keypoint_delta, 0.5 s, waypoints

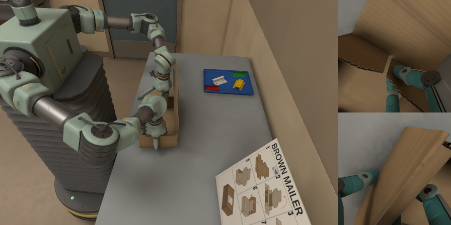R -55 781 584, 0 100 7, -3 -7 100, 15, tips 0 -33 144, 3 4 144, -7 4 141. L -40 749 817, -9 100 -1, 38 4 92, 68, tips 0 7 146, 97 -55 127, -4 -7 146. Base. Camera 802, 0 72 70, 100 0 0

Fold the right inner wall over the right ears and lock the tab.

R501500499501501482500499517t500531487i462475462m534481472 L499503502498500485508502514t500488493i497505503m509509494 B500500500
